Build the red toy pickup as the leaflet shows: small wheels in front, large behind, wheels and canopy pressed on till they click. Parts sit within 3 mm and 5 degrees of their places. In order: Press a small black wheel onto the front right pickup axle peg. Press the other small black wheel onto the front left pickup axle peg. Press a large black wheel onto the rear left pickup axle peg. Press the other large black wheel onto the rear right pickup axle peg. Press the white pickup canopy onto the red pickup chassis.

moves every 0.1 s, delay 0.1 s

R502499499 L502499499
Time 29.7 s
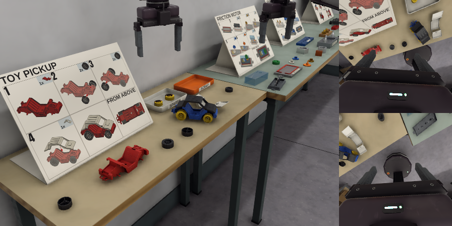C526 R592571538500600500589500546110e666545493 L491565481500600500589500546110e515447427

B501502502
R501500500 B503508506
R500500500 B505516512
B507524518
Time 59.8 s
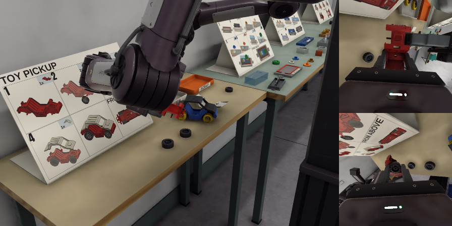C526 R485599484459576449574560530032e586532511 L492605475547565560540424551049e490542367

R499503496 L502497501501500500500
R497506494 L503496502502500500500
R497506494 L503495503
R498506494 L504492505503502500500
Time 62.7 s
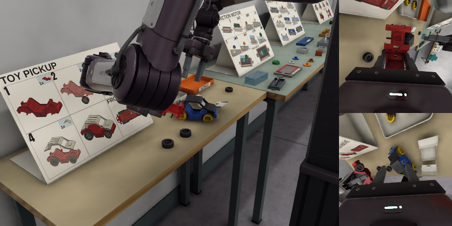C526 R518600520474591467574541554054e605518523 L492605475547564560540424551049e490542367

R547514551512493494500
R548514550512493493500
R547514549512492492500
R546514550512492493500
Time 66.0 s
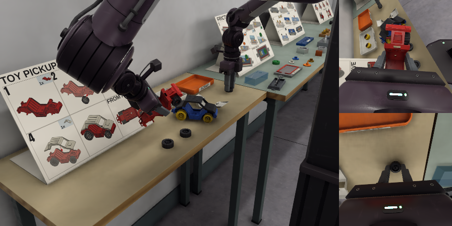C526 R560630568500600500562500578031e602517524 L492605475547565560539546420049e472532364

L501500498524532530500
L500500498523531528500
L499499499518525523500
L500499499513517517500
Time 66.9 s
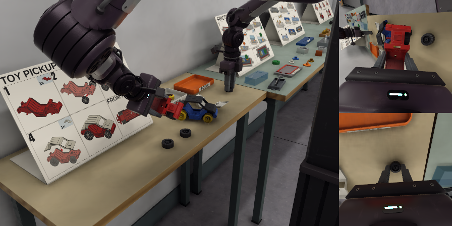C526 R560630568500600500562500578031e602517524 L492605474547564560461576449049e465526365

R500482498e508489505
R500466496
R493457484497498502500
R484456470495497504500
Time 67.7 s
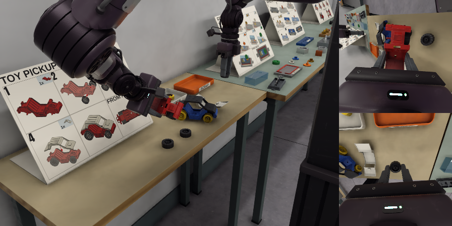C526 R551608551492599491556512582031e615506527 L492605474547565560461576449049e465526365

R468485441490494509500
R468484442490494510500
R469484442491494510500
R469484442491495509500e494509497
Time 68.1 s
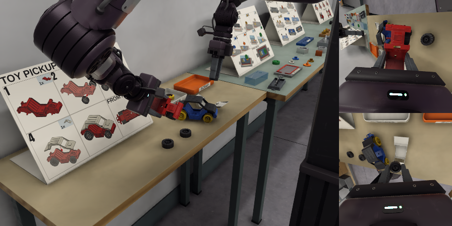C526 R536601526481595475546531583031e616508525 L492605474547565560461576449049e465526365

R468484442491495509500
R468484443492495510500
R469484443492495510500
R469484443492495510500
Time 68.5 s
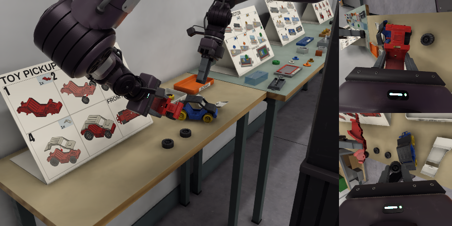C526 R522595501470587462533547582031e614513523 L492605474547565560461576449049e465526365

R469491444493495510500
R471500448494496508500
R477510462496498505500
R486516478
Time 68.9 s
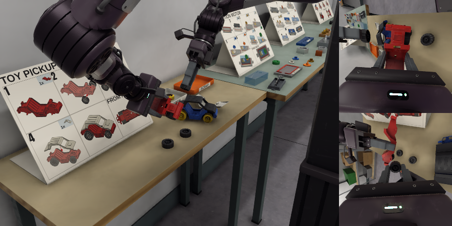C526 R508591477462578450520560578031e607523518 L492605474547565560461576449049e465526365

R494512490
hold
hold
hold
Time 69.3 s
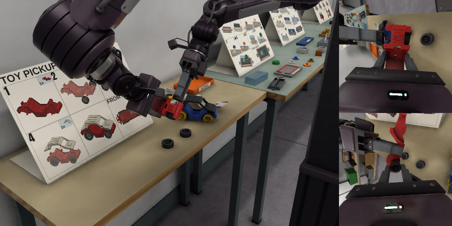C526 R504596471461577449519561577031e604527515 L492605474547564560461576449049e465526365

hold
hold
hold
R501500500
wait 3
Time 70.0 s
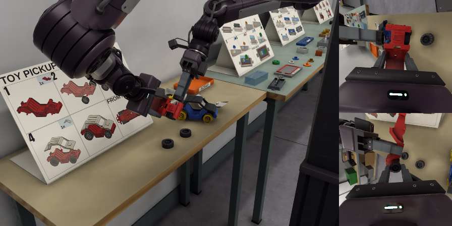C526 R504596472461577449519561577031e604527515 L492605474547564560461576449049e465526365

R501501499499501499500
R501502498498502498500
R500503496
R499503496500501499500
R498504496
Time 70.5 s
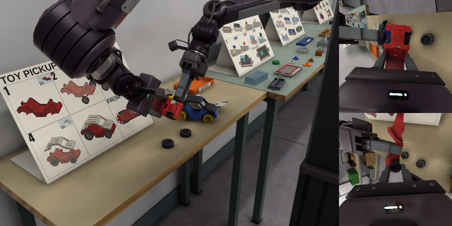C526 R504597471461576448522562576031e603528514 L492605474547564560461576449049e465526365

R498505496
R499503497
hold
R501500499
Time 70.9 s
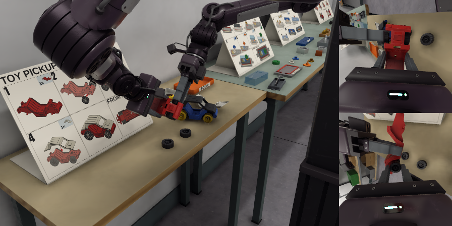C526 R503599470461577449522562575031e602529513 L492605474547565560461576449049e465526365

hold
hold
hold
R499503497 L502497501501500499500
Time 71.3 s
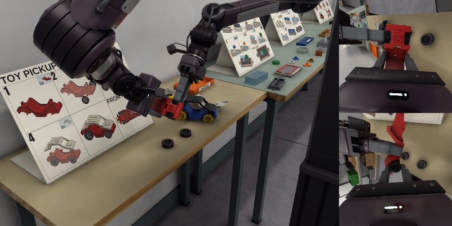C526 R503599470461577449522562576031e602529513 L492605474547564560461576449049e465526365

R497507494 L503495502
R497507494 L503494503500499498500
R498506495 L506490505
R498506495 L507490506502499496500
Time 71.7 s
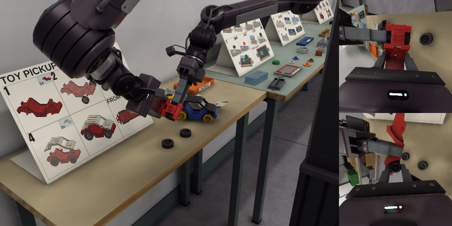C526 R502600469462577449522562575031e601530512 L492605474546565560460576448049e465526365

R499505496 L507491506502499496500
R501502498 L505493504501500497500
R502498501 L504495502501500498500
R503496502 L502498500501500499500
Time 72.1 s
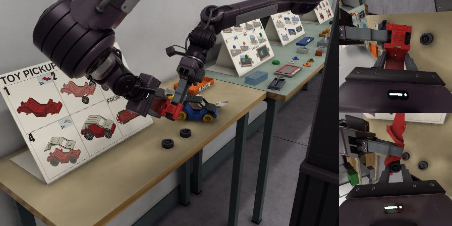C526 R502600469461577448522562575031e602530512 L492605474547565560460576449049e465526365

R504494503 L501500499
R503495503 L499501498
hold
hold
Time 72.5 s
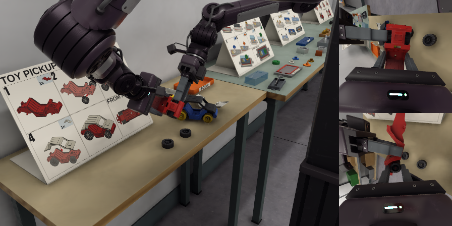C526 R503599470462577449522561576031e602529513 L493604475548563561462577449049e465526365

R500499500
R500501498499500501510
R500501499
R501500500500500500500
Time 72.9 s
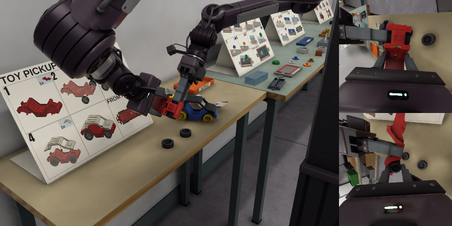C526 R503600469461576449522562575031e602529513 L492604475547564560461577449049e465526365

R501499500
hold
hold
R502497501
R507488507
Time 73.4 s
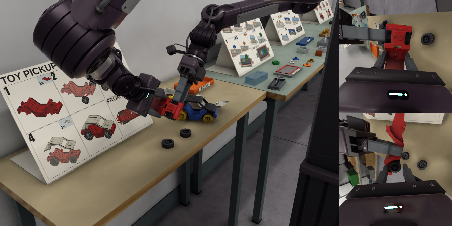C526 R503600469461577449522562575041e602529513 L492605474547564560461577449049e465526365

R512477515
R518471523503500497500
R521474525507501493513 L500499498
R514499515513503488500 L493499489
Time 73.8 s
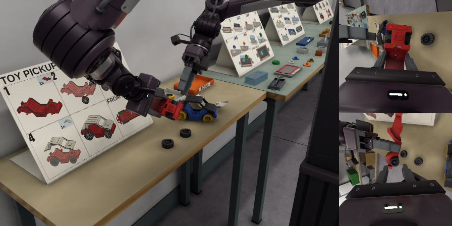C526 R509590477464580452524558577041e608522519 L492605474547564560461577449049e465526365

R504527502518504484500 L485500478
R498541495521504482500 L476500468
R497544493522505482500 L472499463
R498546493522505483500 L477499469
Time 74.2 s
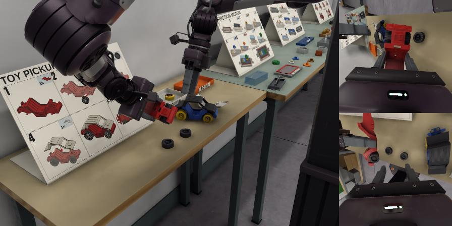C526 R511602479483596477540529587054e592529514 L484605464547564560461577449049e463521356

R499546495520504485500 L486499479
R500539498512502491500e468510484 L494499490
R501529499505501497500
R503516501 L502499501
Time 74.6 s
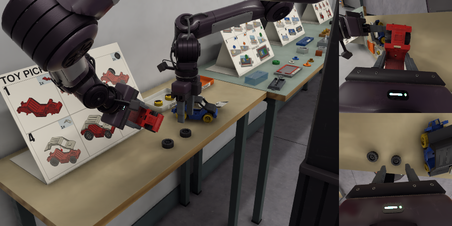C526 R510618477500600499547501588054e579534508 L478605456547564561461577450049e463518353

hold
hold
R500499499
hold
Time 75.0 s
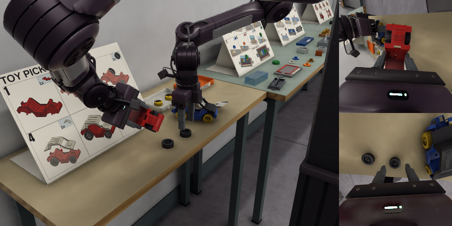C526 R510623477500600500547500588054e579535507 L478605457547564560461577449049e463518353

hold
hold
L502499501
hold
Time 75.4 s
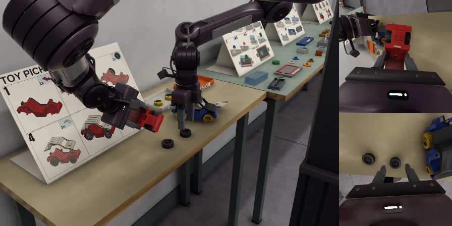C526 R510623477500600500547500588054e578535507 L478605457547564560461577449049e463519353

hold
hold
R501508499
R501516499
R502517499
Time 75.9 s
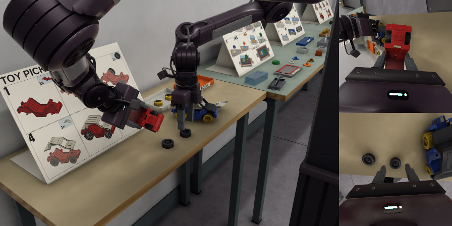C526 R510624477500600500547500588054e578535507 L478605457547564560461577449049e463519353

R502514500500500500466
hold
R501502500
hold
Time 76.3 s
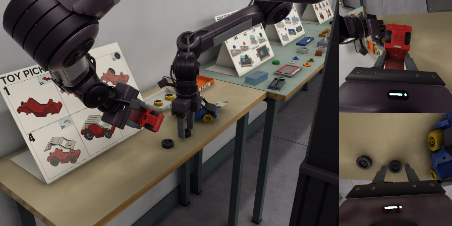C526 R510630477500600500547500588054e578536506 L478605457547564560461577449049e463519353

hold
hold
hold
hold
R501482500
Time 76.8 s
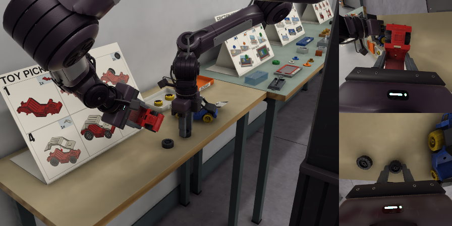C526 R510630477500600500547500588037e578536506 L478605457547564560461577449049e463519353

R499463500499501501500
R490451499494505504500e501495508
R478448497489509507500e499494509
R467454497483514509500
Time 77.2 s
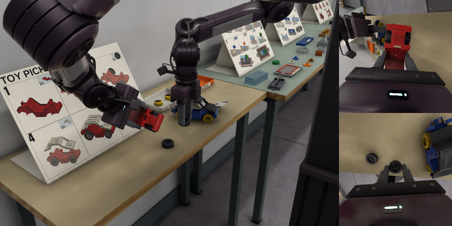C526 R507614476495600494551507585037e579534509 L478605457547564560461577450049e463519353

R460463496479517511500
R457467495476517511500
R456468494475517510500
R456474492475516509500
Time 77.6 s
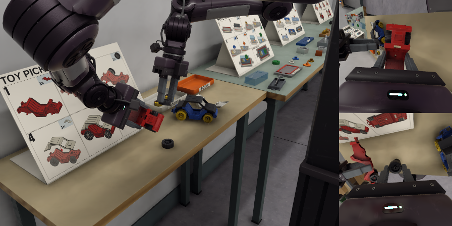C526 R491599475478593470565536567037e580534509 L478605457547564560461577449049e463519353

R457482489477514507500
R468499486486509504500
R482513485495503502500
R494512490
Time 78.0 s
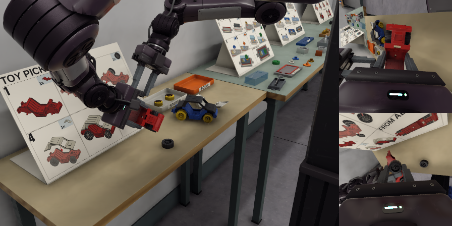C526 R473593471462577449571560538037e574536504 L478605457547564560461577449049e463519353

R500504496
hold
hold
hold
